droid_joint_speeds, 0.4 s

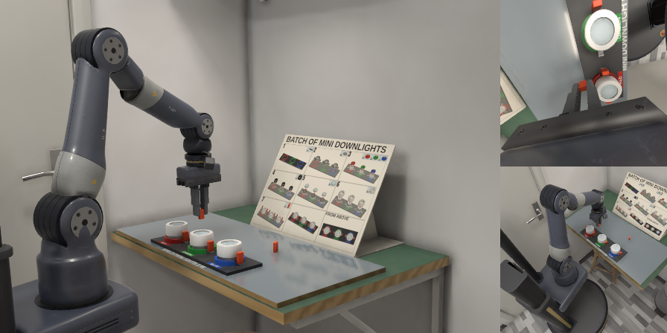R joints 3 22 97 0 62 98, 450 -16 100, 0 0 -100, -98 19 0, 14. Torso joints 425. Base. Camera -649 -1051 453, 78 61 -16, 61 -79 -3

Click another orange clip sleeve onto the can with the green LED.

[0.16, -0.26, 0.41, -0.01, -0.16, 0.00, 1.00, 0.000, 0.000, 0.000, 0.000]
